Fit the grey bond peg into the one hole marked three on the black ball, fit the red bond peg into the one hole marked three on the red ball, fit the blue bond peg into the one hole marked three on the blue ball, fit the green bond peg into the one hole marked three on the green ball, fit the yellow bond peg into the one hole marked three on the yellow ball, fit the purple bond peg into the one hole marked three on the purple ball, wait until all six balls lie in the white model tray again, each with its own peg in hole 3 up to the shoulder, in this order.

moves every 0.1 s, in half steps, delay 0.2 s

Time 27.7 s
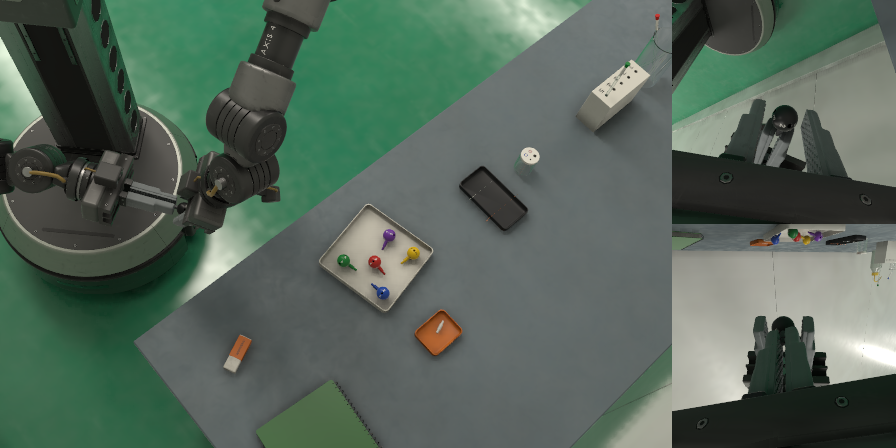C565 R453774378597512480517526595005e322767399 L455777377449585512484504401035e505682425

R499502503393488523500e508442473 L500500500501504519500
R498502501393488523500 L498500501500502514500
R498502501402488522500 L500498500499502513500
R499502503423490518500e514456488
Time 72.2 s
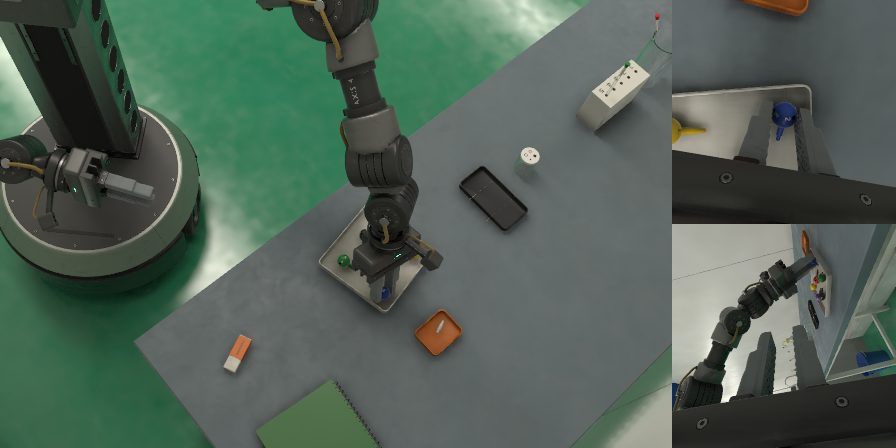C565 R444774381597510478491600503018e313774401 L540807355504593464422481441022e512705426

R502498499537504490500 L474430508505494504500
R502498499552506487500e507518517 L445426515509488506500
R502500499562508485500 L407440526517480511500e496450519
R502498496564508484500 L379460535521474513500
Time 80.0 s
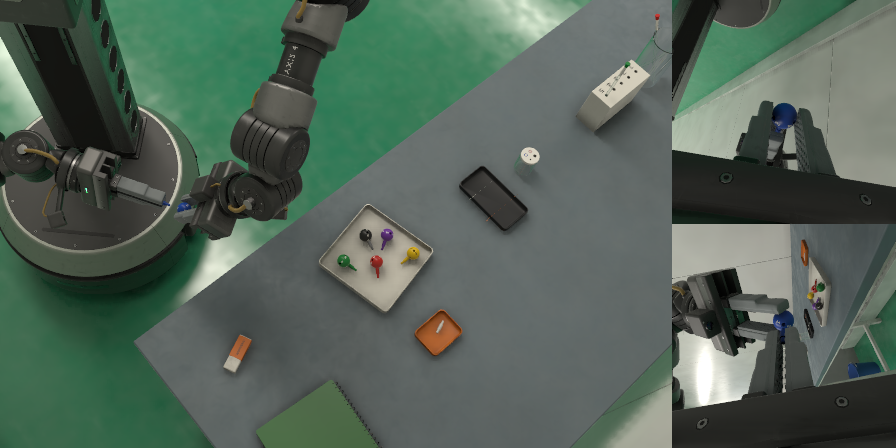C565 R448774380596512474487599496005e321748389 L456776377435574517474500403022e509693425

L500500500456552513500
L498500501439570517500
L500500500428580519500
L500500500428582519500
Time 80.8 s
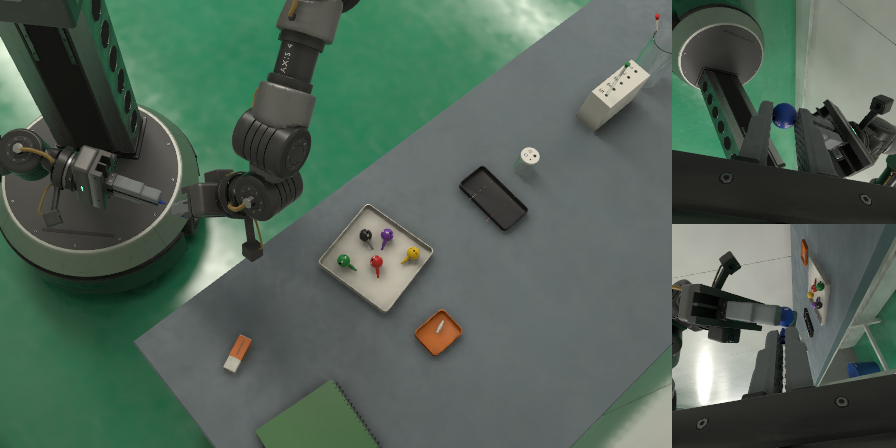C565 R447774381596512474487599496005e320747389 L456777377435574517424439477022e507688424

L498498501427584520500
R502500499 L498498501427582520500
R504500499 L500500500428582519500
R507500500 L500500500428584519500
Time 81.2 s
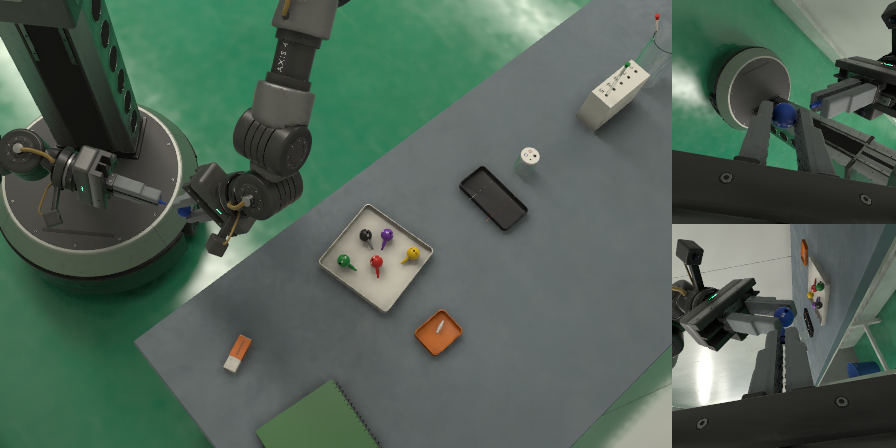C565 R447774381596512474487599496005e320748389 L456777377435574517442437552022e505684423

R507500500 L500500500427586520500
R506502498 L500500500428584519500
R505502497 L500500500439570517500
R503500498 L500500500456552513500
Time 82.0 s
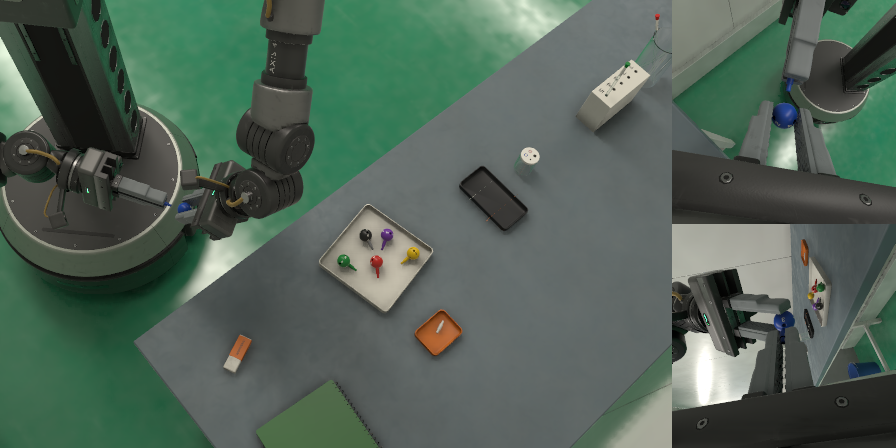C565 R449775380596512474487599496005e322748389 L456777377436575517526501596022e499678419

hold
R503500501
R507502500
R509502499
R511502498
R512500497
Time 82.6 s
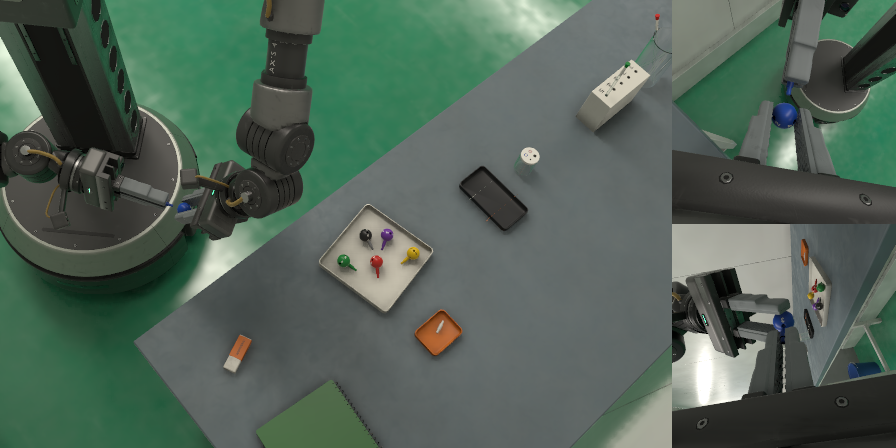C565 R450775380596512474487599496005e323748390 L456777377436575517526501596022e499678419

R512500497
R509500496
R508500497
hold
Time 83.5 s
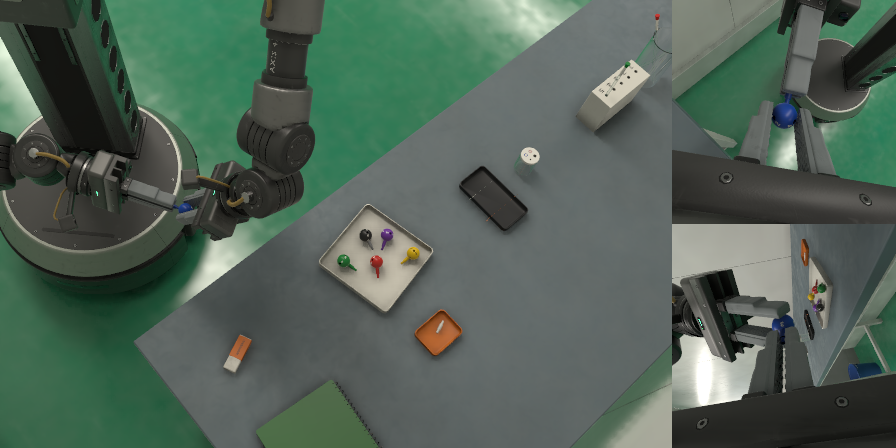C565 R453775379596512474487599496005e325749391 L456777377436575517526501597022e499678419

R517502496
R512500497
hold
hold
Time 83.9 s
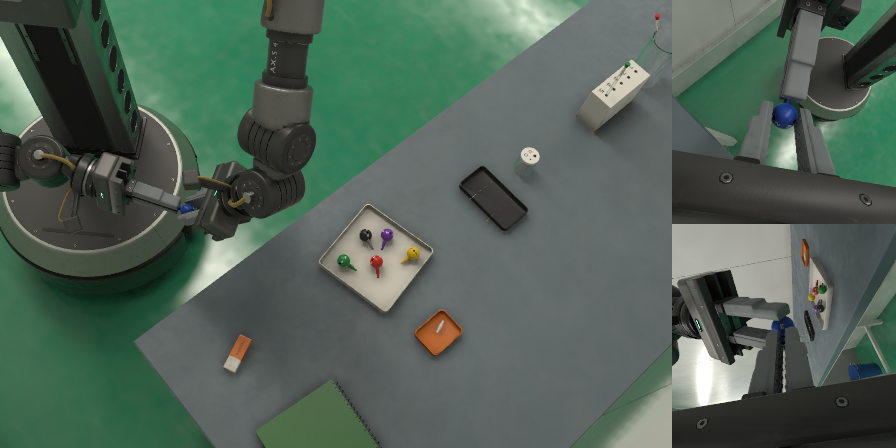C565 R455776379596512474487599496005e327749391 L457777377437576516526501597022e499677419

R503500501
R497500502
R492498503
R492498503e495492496
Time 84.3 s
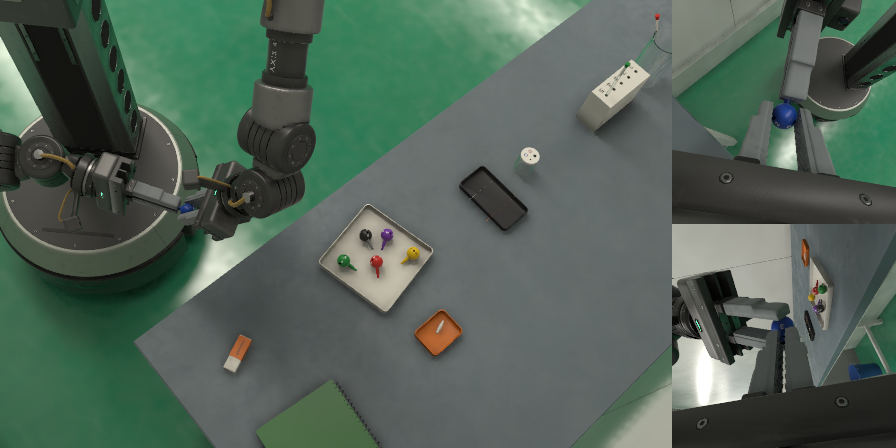C565 R454775379596512474487599496005e327749391 L457777377436575517526501597022e499677419

R494498502
hold
hold
R498500501500500500515
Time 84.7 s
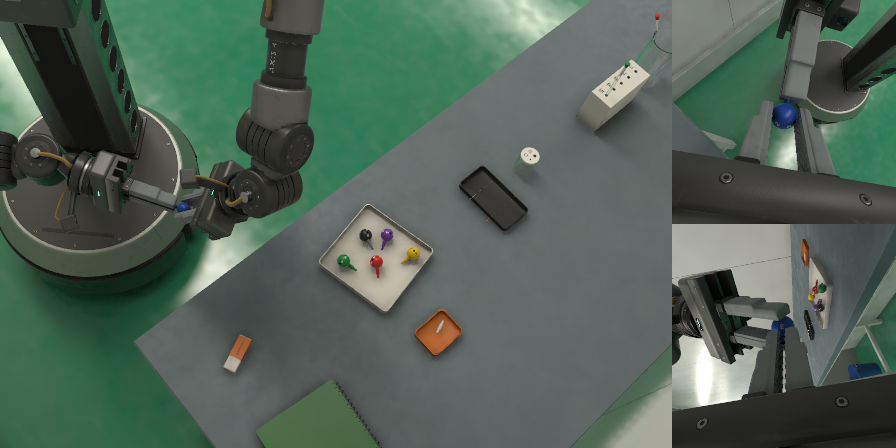C565 R453775379596512474487599496005e326748391 L456777377436575517526501596022e499678419

R498500501500500500513
hold
hold
R497500499 L502500499
R489498502 L512500497
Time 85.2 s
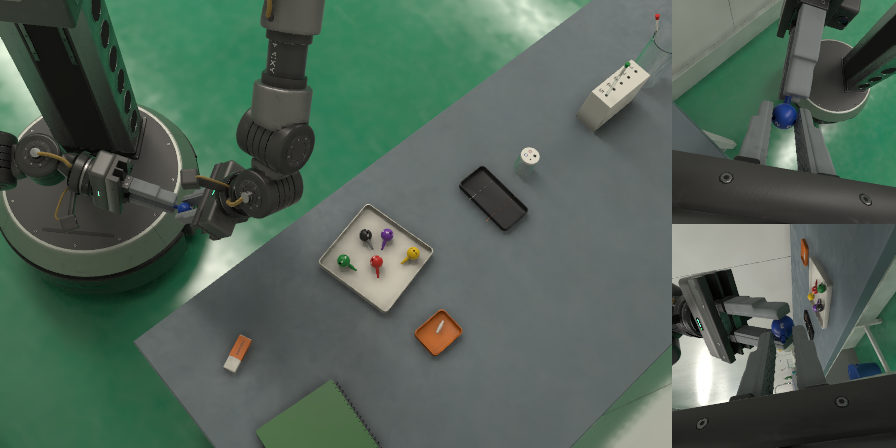C565 R453775379596512474486599496018e326748391 L456777377436575517526501597022e499678419

R480496506 L531504492501496497500
R468494509 L564514484507476488500
R457496512 L596524474514452478500
R462496511 L619532469521432469500
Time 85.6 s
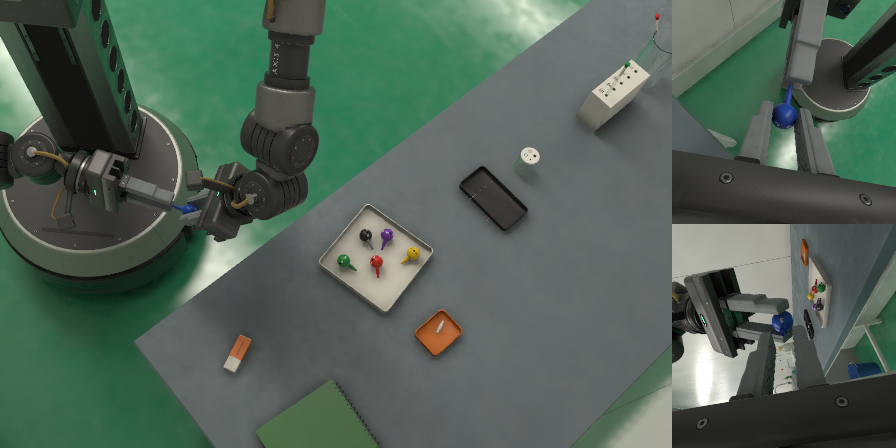C565 R451775380596512474487599497018e324748390 L459777376436575516525501597022e499678419

R474496508 L628534468522424464500
R486498504 L630534468522422464500
L633534469522420464500
L633534469516416470500
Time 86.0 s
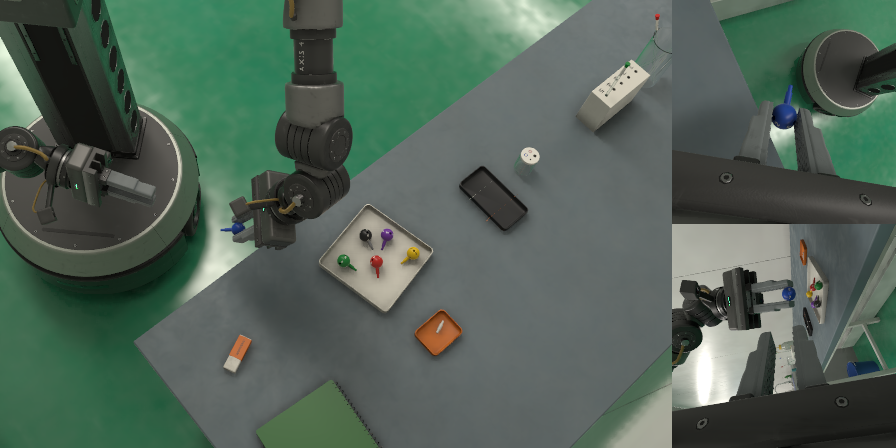C565 R444774382596512474486599496018e317748388 L481783371447585502483487598022e503681423

L632534467507414474500e526538517
L632532467502414477500e529546522
L631532470498412479500e525550512
R500498500 L631534470497412481500
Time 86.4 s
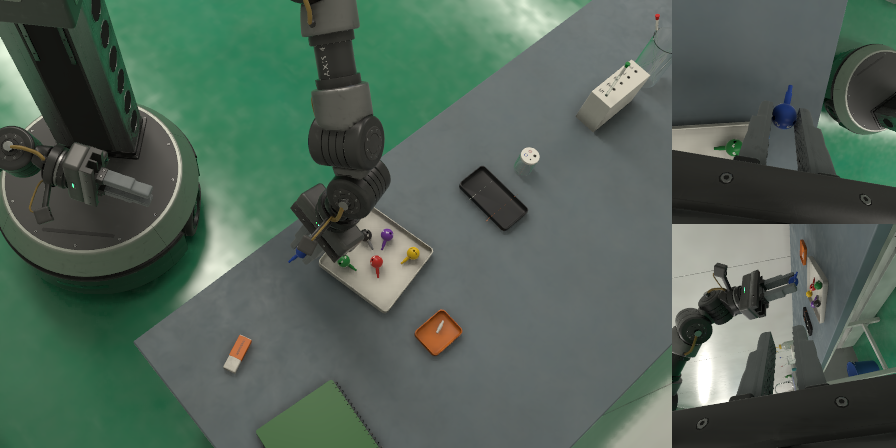C565 R443774382596512474486599497018e316748388 L511790364471595486425487565022e508689426

L621538472497420481500
L583550481498444487500
L541558489497472492500
L512552497498490497500
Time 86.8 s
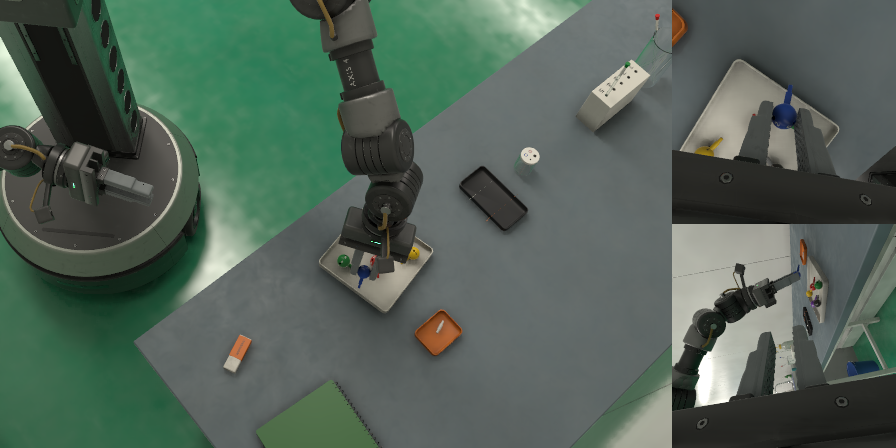C565 R443774382596512474486599496018e316748388 L533797359492597475402497520022e510696425

L502536499
L497520499
L497512499
hold
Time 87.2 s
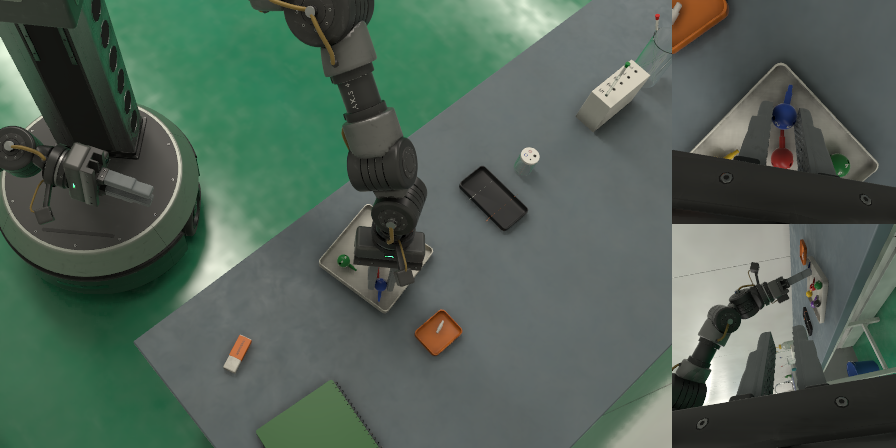C565 R443774382596512474486599496018e316748388 L539807358498597474400500507022e510704422

hold
hold
L500502500500500500514
L500502500500500500508
hold
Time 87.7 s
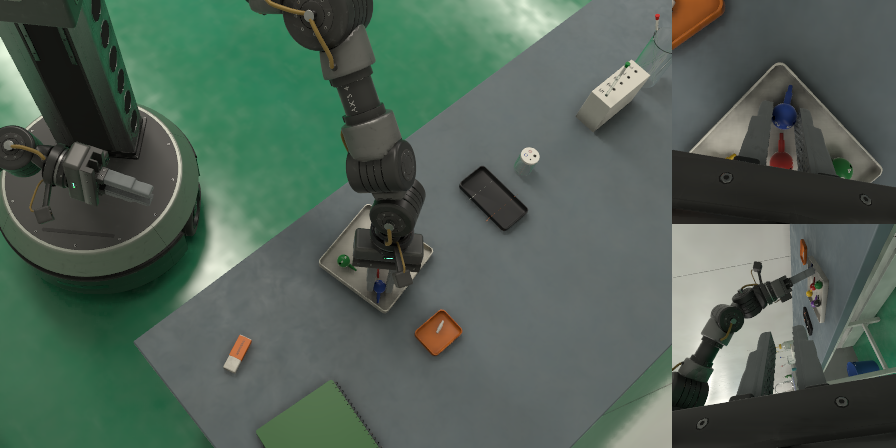C565 R443774382596512474486599496018e316748388 L539808358498596474400500507022e510704422

hold
L500492500
L499482503
L497466507501494502500
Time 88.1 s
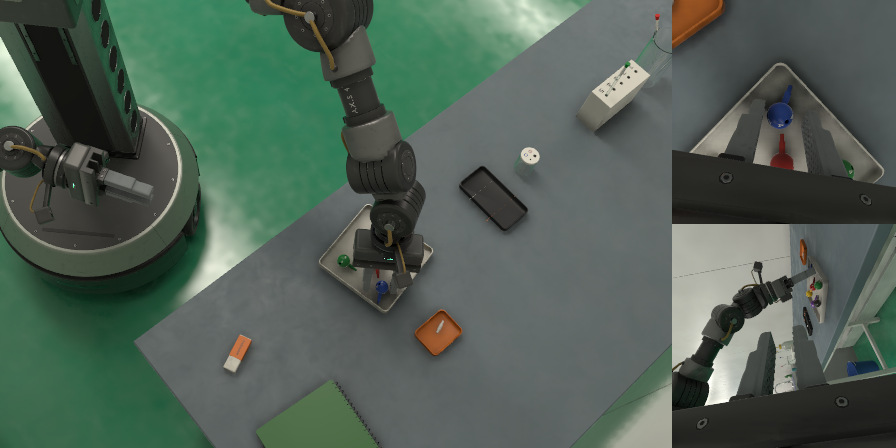C565 R443774382596512474486599497018e316748388 L539808358498596474400500507036e510704422

L497452509502482503500
L494450509504458509500
L491468511506430516500
L486488512508410519500
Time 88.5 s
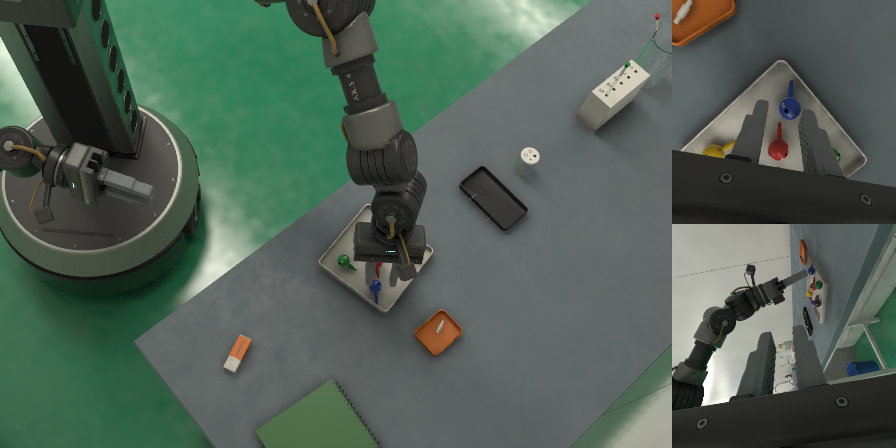C565 R443774382596512474487599496018e316748388 L538801359499597474400498498030e510700424

L485498510509402521500
L485500510508400523500
L485500510507398522500
L485498510507398522500
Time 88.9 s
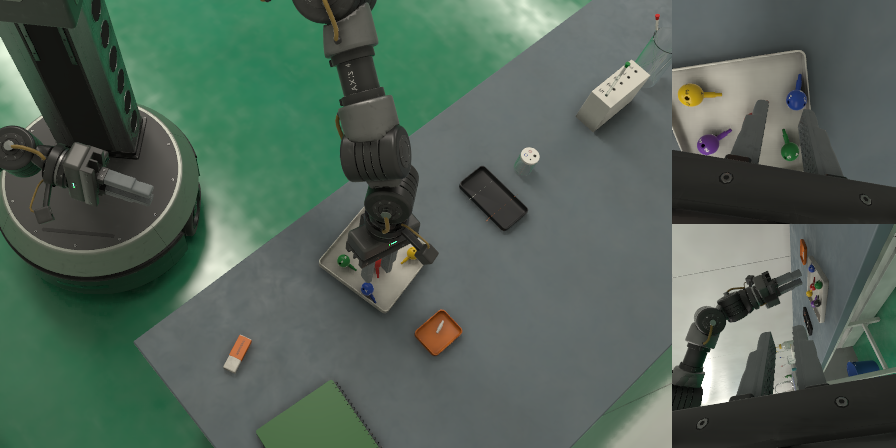C565 R443774382596512474486599497018e316748388 L535798361500598479427486433030e512700427

L485498510508398519500
L485498510508398516500
L485500510507398514500
L485498510507398514500
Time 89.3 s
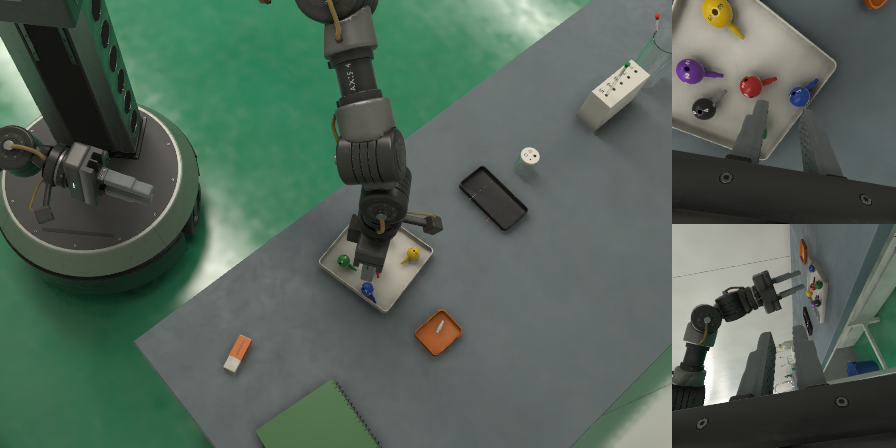C565 R443774382596512474486599496018e316748388 L533798363500599483482484403030e512701428

L483498511507398514500
L483498511508396512500e494492492
L485500510508396512500
L484498508507398510500e494492492
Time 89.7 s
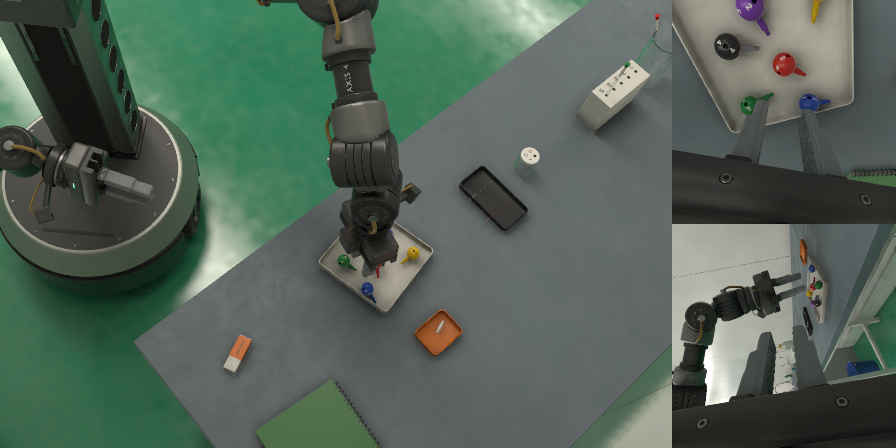C565 R443774382596512474486599496018e316748388 L530798365500599488553490415030e513703428

L485500510506396508500e498498497
L485498510506396506500e497496495
L485498510508396504500e494496492
L484498508508396504500e493494490
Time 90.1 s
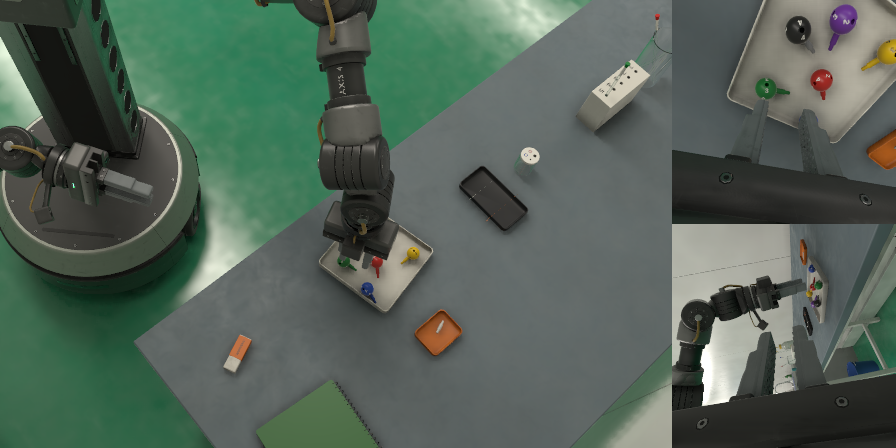C565 R443774382596512474486599496018e316748388 L527798367501600493596497472030e512702426

L484498508505398504500e494494492
L487498509505412504500
L490498507504434502500
L493498504504462502500
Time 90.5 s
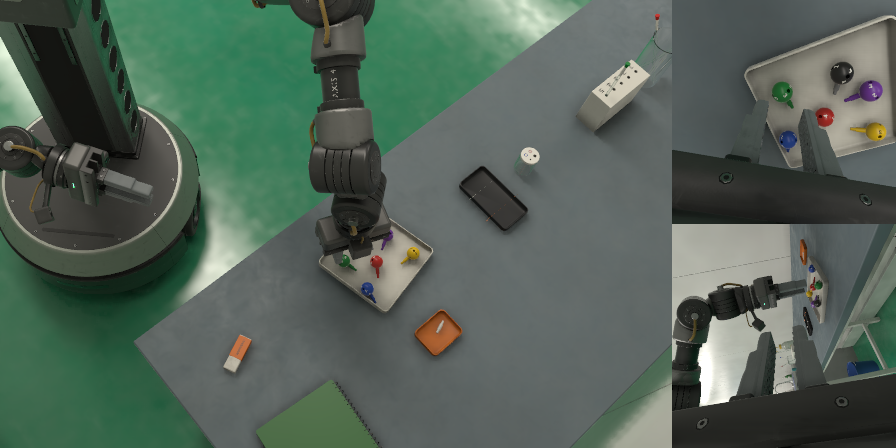C565 R443774382596512474486599497018e316748388 L524798369501600498591500542030e511701425

L497500502501484502500
hold
hold
hold
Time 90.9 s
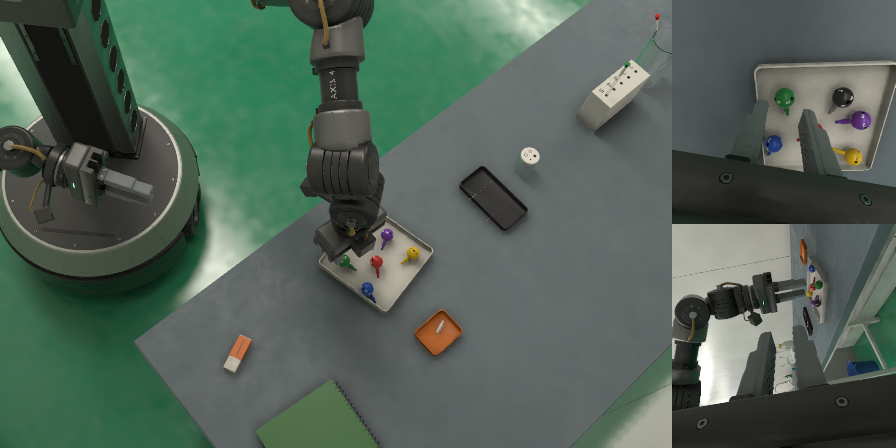C565 R443774382596512474486599497018e316748388 L523798369500600500578500562030e510701424

L500512500500482500500
L500526500500466500500
L501540502500464500500
L501542502500472500500
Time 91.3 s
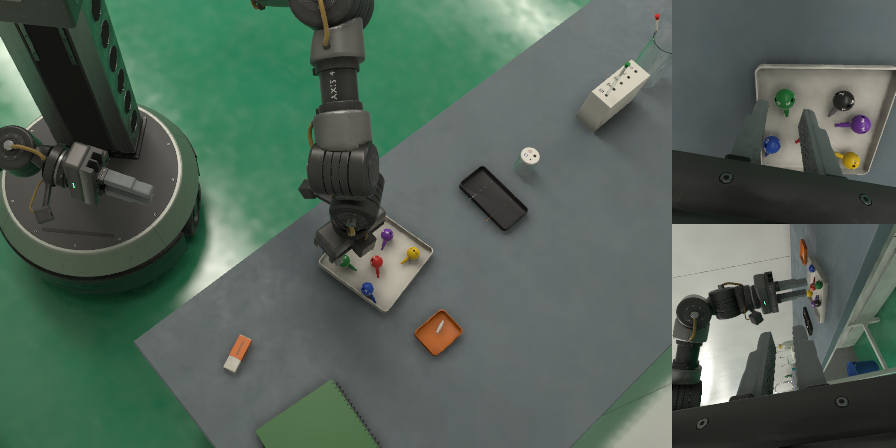C565 R443774382596512474486599496018e316748388 L523799369500600500573500568030e511702424

L501536502500484500500e496508491
L500526500
L497512499
hold
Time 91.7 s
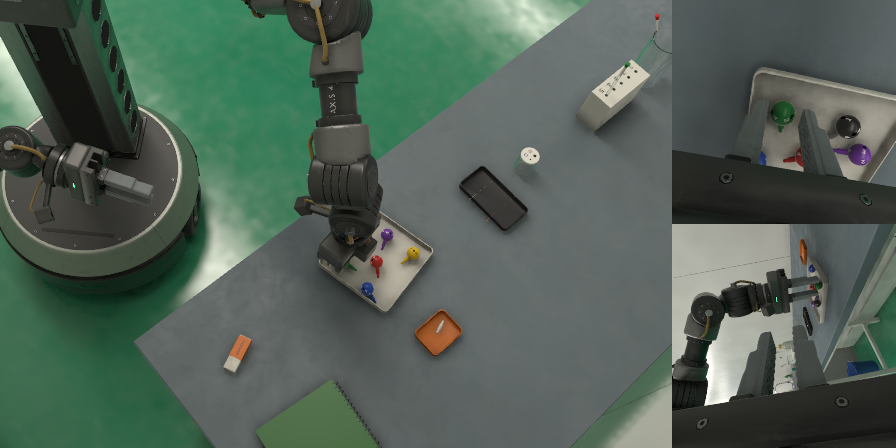C565 R443774382596512474486599496018e316748388 L523807370500600500561500579030e510705422

hold
hold
L500500500500498500470
hold
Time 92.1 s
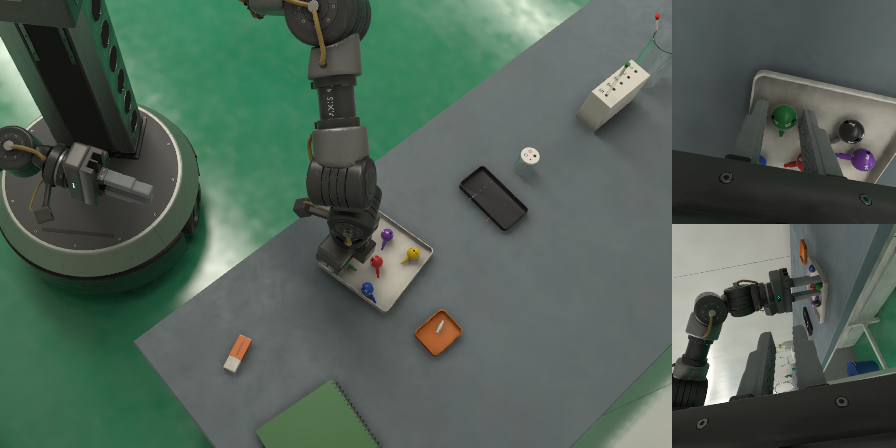C565 R443774382596512474486599496018e316748388 L523808370500600500561500579030e510706421

hold
hold
L500496500
R500500500494498502500 L500484500
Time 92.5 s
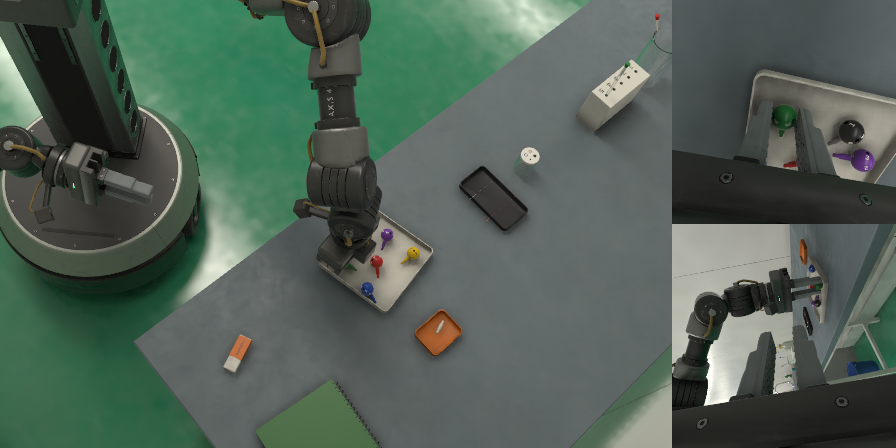C565 R443774382596512474486599496018e316748388 L523808369500600500560500580022e510706421

R500500500485498503500e505486497 L498468501500504500500
R502500499471496507500 L488444503498516501500
R502500499457494512500 L474428505499532506500
R502500499445492515500 L453436505499560510500
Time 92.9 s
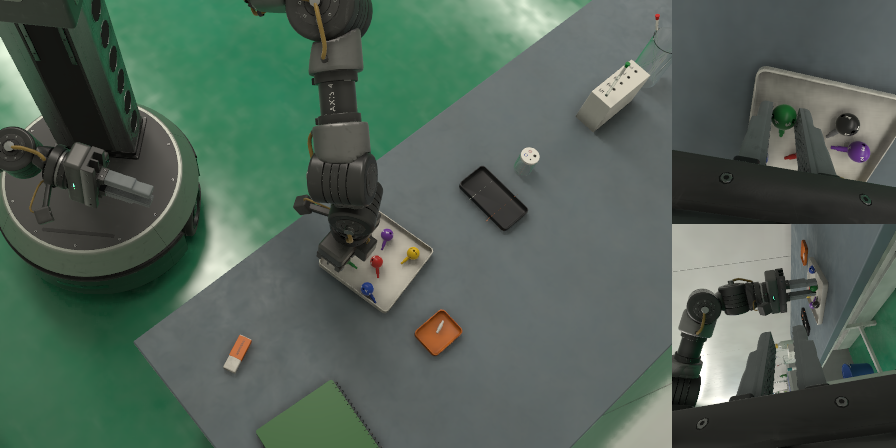C565 R443774382596512474485598490018e317747388 L523804369500600500562500579022e510704422

R501500497436492516500e511486498 L437456506499584513500
R502502496435492517500e506500501 L426472508497598514500
R504502495435492517500e501502502 L423478508497602517500
R503500498435492517500e506500501 L423478508493602519500
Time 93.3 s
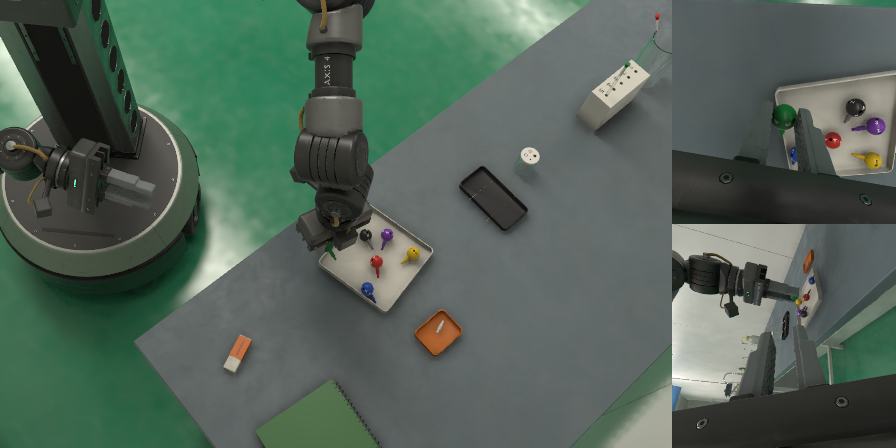C565 R444774381596511475477585452018e319742387 L513793371493600500590507543022e511697426

R503500498435492517500e503500501 L423478508489600519500
R503500498435492517500e501504502 L425476509484600520500
R503500498433492518500e504508502 L423476511482600519500
R502502496435492517500e501504502 L425476509480600521500
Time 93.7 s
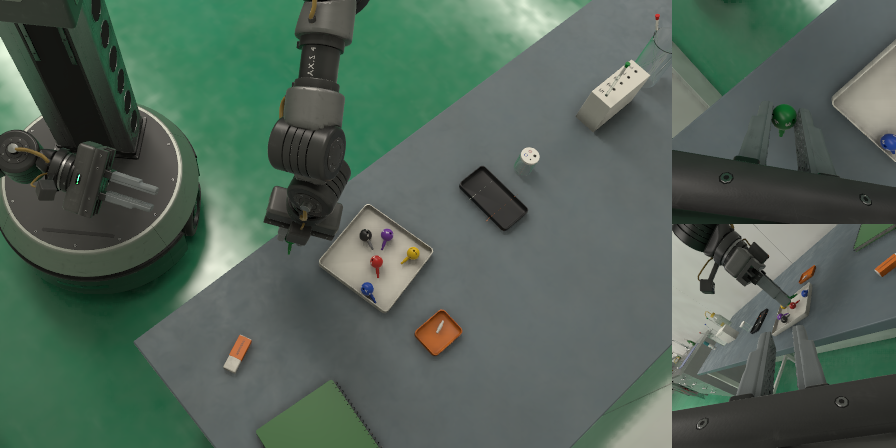C565 R445775380596511475473551418018e320742387 L497788372482598503595518474022e510693427

R502502496435492517500e503500501 L423478508478600522500
R502502496435492517500e503498501 L425476507476598521500
R503502498435492517500e501502502 L423476508472596523500
R502502499433490516500e501506502 L425476509469594523500
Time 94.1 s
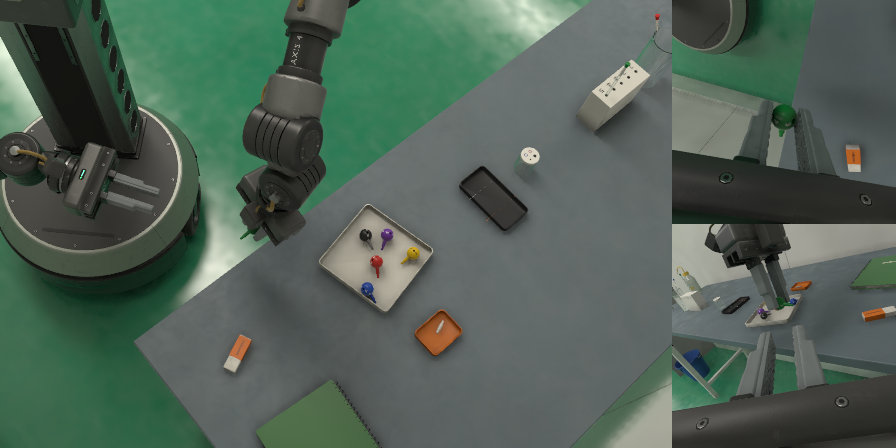C565 R446775380596511475474505403018e321743387 L482784374471595506551521417022e508688427

R502502499435490517500e503502501 L425478509468592524500
R502502496439492517500 L424478512473580521500
R503500498448494513500e501502502 L427482513479560516500
R502500499462496508500 L443488512488534511500
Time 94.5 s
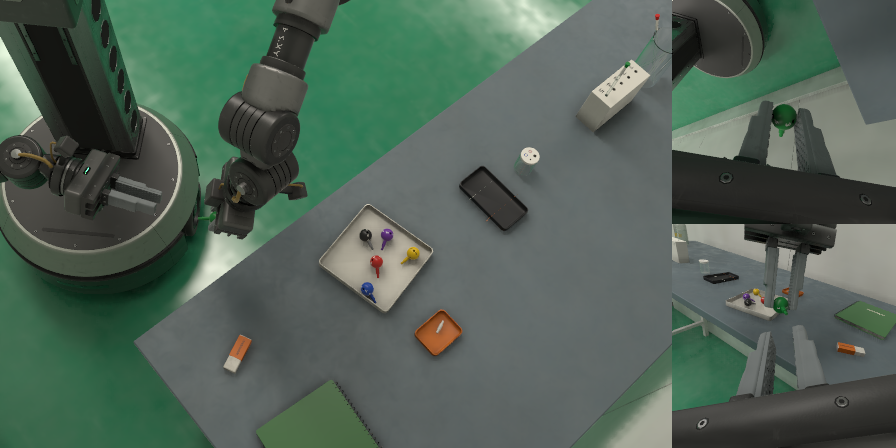C565 R446775379597511476483459411018e321743388 L467779375461592508487503401022e507685426

R500500500477498506500 L464494507
R500498500488498503500 L483496504
L495498503500500500500
hold
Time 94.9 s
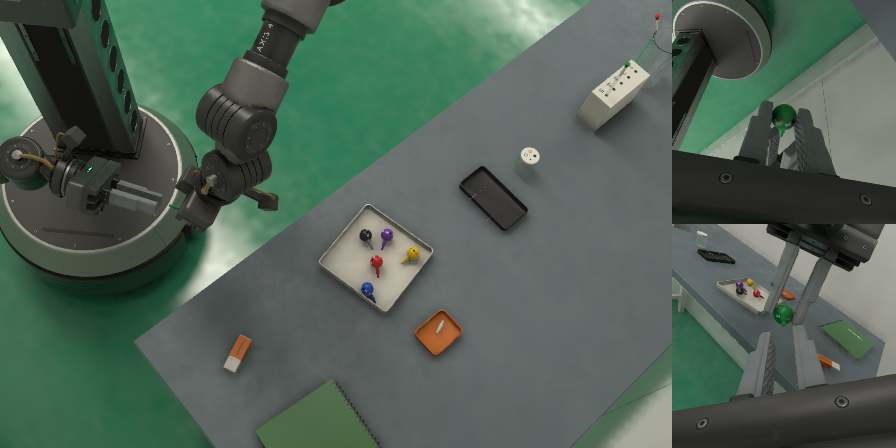C565 R446776379597511476488437423018e322742388 L456777377457590510466495406022e505683424

L500500500
hold
R504500499
R512500497501500497500
R521500496499498496500
